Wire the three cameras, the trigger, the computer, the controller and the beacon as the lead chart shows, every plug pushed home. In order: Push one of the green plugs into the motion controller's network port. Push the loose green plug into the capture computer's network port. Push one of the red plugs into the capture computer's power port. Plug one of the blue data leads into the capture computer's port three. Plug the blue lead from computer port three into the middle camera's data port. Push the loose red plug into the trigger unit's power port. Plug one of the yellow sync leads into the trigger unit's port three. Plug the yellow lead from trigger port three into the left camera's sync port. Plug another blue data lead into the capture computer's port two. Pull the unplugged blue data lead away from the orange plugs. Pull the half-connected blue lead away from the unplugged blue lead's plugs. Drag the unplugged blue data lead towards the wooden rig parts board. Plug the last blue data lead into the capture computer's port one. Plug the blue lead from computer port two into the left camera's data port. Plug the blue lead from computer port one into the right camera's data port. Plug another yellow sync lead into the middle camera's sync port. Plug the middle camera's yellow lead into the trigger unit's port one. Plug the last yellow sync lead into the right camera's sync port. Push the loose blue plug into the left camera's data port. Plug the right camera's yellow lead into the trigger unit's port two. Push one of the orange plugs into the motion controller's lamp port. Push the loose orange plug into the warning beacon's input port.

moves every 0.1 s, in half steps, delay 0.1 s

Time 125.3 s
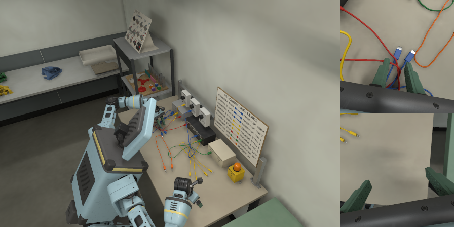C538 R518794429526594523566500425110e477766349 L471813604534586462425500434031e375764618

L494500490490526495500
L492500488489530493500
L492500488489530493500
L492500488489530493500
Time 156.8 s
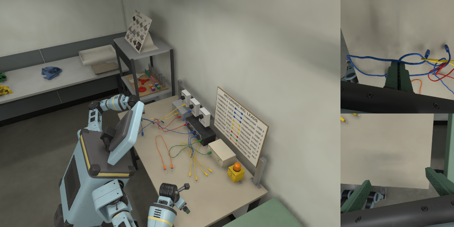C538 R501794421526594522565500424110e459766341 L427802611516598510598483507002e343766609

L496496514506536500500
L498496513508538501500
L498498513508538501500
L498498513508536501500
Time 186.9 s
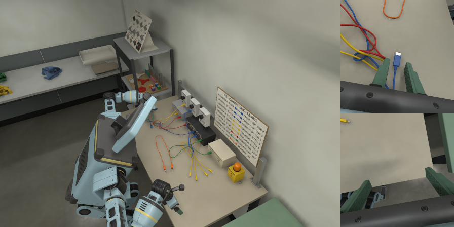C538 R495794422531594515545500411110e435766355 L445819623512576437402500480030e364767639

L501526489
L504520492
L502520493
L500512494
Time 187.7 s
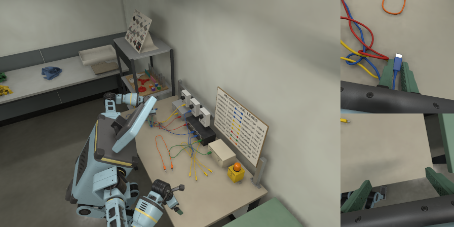C538 R495794422531594516545500411110e435766355 L446825620514577437402501480015e364768639

hold
hold
L502490493500496503500
L508466488500492503500
L520434483500486500500
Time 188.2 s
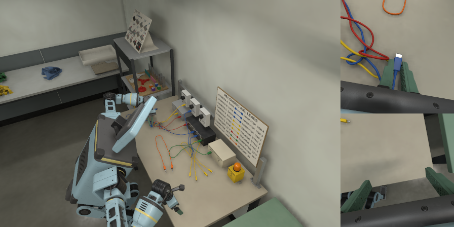C538 R495794422531594515545500411110e435766355 L446824619514577437402500478015e364768639

L529412478500478500500
L536414475500470500500
L539432472500466500500
L539460472499464498500
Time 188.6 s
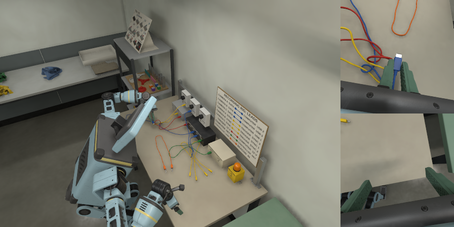C538 R495794422531594515545500411110e435766355 L452807614525577442408500460015e362766638

L538482473499464498500
L536496475500462500500
L535500476500462500500
L535500476500462500500
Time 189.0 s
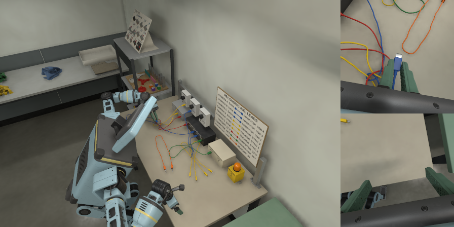C538 R495794422531594515545500411110e435766355 L460803608540577451422500437015e361766638

L535500476500462500500e508504504
L535500476500462500500e512506505
L535500476499462498500
L533500474500464500500
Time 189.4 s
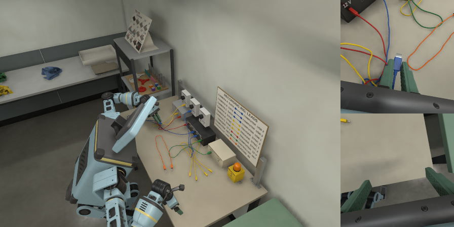C538 R495794422531594515545500411110e435766355 L467803603552577464443500418015e364766639

L533500474500464500500
L533500474500462500500
L533500477500462500500
L533500477500462500500
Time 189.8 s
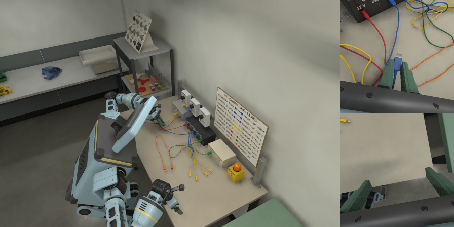C538 R495794422531594515545500411110e435766355 L474803597560577479467500406015e373767641

L530500477500462500500
L530500477500462500500
L530500477500462500500
L532500476500462500500
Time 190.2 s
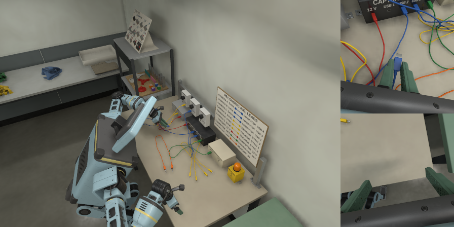C538 R495794422531594515545500411110e435766355 L481803592564577497494500400015e389769642

L532500476500462500500
L530500477500462500500e597506488
L532500478500462500500e600500478
L541506484500462500500
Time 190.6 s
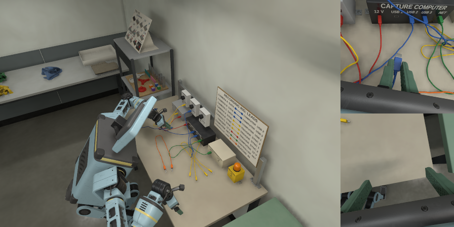C538 R495794422531594515545500411110e435767355 L487803588563577512519500402015e404771641

L555516490500464500500
L570532511502476499500
L583540530502488499500
L583544539e524518488
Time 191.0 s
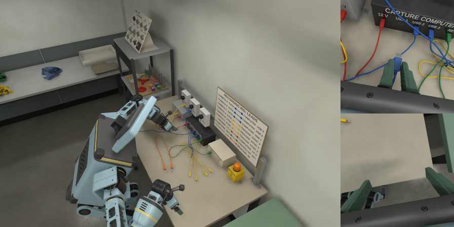C538 R495794422531594515545500411110e434766355 L498807586558577527542500409015e423773634

L578542539e519514489
L557530530e512510492
L534518518e507506496
L516508510
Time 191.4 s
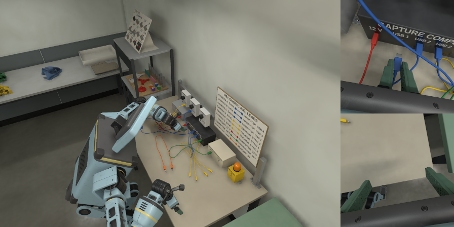C538 R495794422531594515545500411110e434766355 L514815594557577528544500410015e427776632

hold
hold
hold
hold
